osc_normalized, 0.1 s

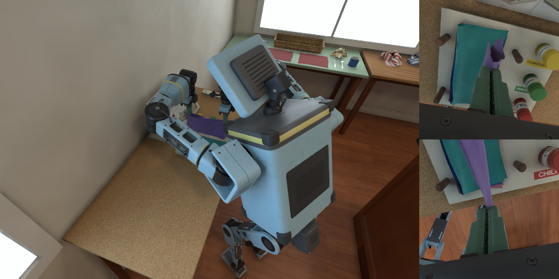R 384 -18 1029, 0 -1 -100, 58 -82 1, 2. L 551 103 1030, 0 0 -100, 58 -82 0, 2. Base. Camera -282 592 1749, 57 -44 -69, -59 -81 3

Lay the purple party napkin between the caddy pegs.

[0.025, -0.026, -0.031, -0.011, -0.011, 0.001, 1.00, 0.025, -0.028, -0.026, -0.012, -0.011, 0.000, 0.91, 0.000, 0.000, 0.000]
